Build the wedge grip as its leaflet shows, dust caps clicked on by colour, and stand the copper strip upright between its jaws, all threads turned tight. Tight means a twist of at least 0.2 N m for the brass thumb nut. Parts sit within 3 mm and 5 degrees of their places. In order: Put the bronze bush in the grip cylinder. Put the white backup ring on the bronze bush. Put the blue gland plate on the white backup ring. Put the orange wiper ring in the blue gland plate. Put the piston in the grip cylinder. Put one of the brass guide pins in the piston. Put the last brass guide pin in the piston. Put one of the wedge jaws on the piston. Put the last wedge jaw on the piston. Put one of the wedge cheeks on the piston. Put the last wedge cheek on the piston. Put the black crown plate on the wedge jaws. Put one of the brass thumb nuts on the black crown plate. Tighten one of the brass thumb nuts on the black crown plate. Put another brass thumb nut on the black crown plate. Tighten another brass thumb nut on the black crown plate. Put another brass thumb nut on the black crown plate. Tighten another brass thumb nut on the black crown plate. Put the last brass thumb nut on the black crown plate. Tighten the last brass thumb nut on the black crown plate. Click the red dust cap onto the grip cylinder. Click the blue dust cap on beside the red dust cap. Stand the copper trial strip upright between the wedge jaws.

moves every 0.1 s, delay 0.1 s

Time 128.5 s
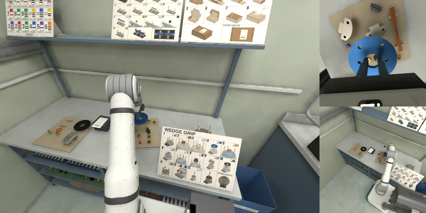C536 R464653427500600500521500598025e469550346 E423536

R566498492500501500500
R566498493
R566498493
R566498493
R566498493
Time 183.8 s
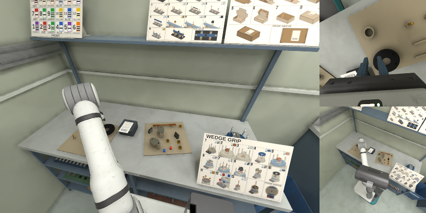C536 R389662410501600500412501547025e431558341 E423536

R434507499500483501500
R438510500500483501500
R448519500500489500500
R461528500500495500500
R478529500
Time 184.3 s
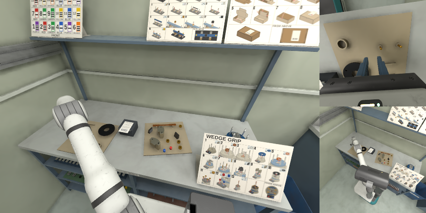C536 R356667409501600500403501523025e413578343 E423536

R491523500
R499512500
hold
hold
hold
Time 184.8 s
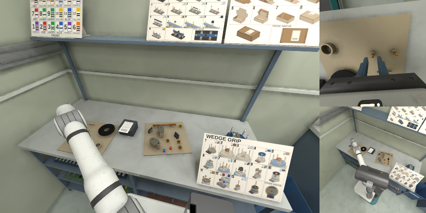C536 R350677409500600500402501521025e409588344 E423536

hold
R500507500
R500515499
R500519499
R500517500
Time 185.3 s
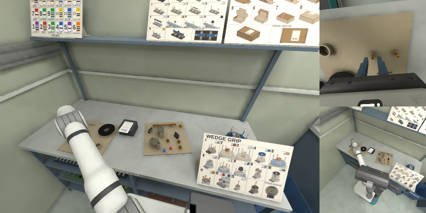C536 R350681409500600500402500521025e409590345 E423536

R500510500
R501504500
hold
hold
R500499500500500500476
hold
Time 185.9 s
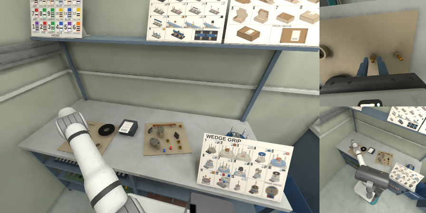C536 R350685409500600500402500521025e408592345 E423536

hold
hold
R500500500
hold
R500499500
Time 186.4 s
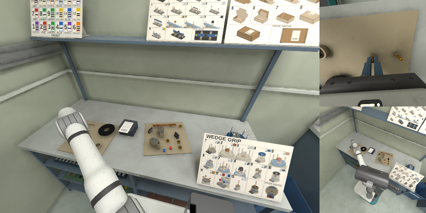C536 R350685409500600500402500521007e408592345 E423536

R500492500
R500481500
R500463500
R501448500
R504438500
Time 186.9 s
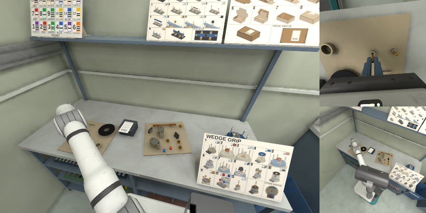C536 R350674409500600500402500521007e409588344 E423536

R510438500
R524448501
R537462502
R535477502
R525489501
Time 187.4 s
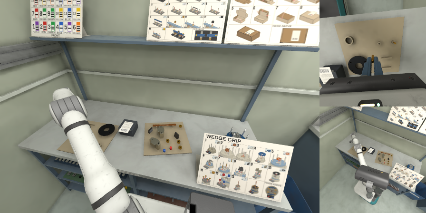C536 R361648409500600500402500522007e417569340 E423536

R512498500
hold
hold
hold
hold
B493500500
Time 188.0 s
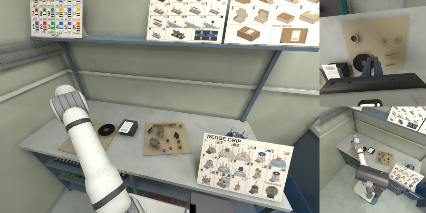C536 R366647409500600500402500521007e421564339 E423536

B482500500
B470500500
B461500501
B453500501
B449500501
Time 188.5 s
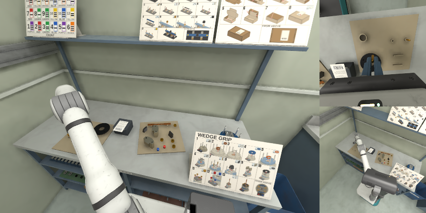C536 R366647409500600500402500521007e419564340 E423536

B449500501
B452500501
B459500501
B469500501
B481500501
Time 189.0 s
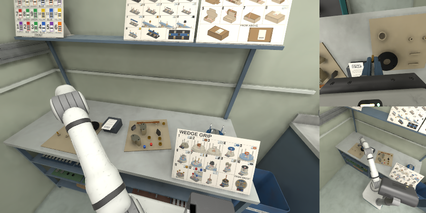C536 R366647409500600500402500521007e419564340 E423536

hold
hold
hold
hold
hold
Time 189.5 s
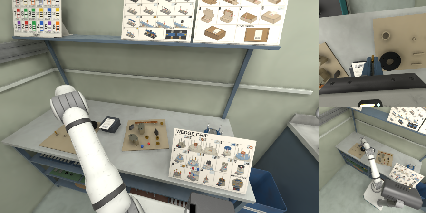C536 R366647409500600500402500521007e421564339 E423536

hold
R510500500 B500500500
R522499499
R539498499
R550498498
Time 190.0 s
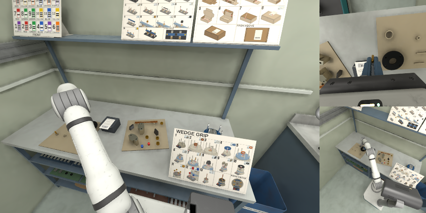C536 R372647409500600500402500521007e424561339 E423536

R560499498
R566499498
R569499497
R569499497
R568499498
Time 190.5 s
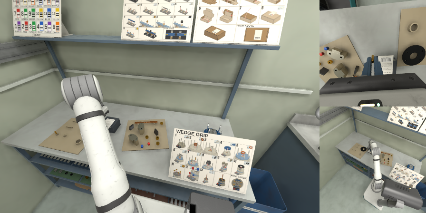C536 R405647408500600500402500521007e440547335 E423536

R568499498
R568499498
R568499498
R568499498
R568499498
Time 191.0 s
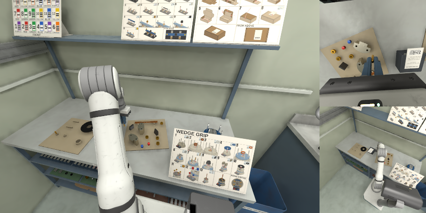C536 R441646407500600500402500521007e458539332 E423536

R568499498
R568499498
R568499498
R568499498
R568500498500500500500
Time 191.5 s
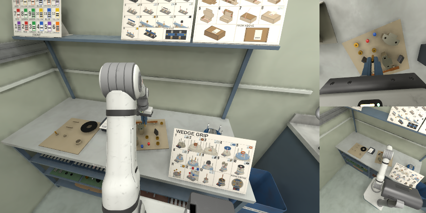C536 R477646406500600500402500521007e473536330 E423536

R568500498
R568500498
R568499498
R567499499
R567500498
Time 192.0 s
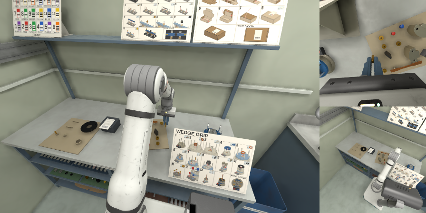C536 R512646405499600500402499521007e489537330 E423536

R568500498
R568500498
R568500498
R568500498
R568500498
